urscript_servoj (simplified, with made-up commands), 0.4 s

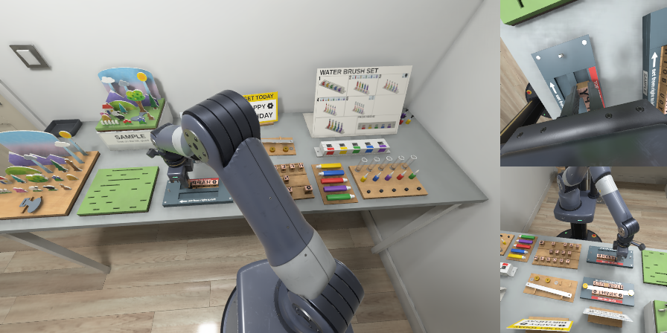R joints -41 51 70 0 59 132, 463 357 53, 0 0 -100, 100 0 0, 19. Torso joints 486. Base. Camera 16 149 685, 62 -5 -78, -7 -100 0
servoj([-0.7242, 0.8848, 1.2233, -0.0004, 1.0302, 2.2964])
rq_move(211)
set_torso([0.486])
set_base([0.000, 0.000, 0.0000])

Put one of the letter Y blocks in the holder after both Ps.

servoj([-0.7178, 0.8839, 1.2375, -0.0007, 1.0181, 2.2989])
rq_move(255)
set_base([0.000, 0.000, -0.0001])
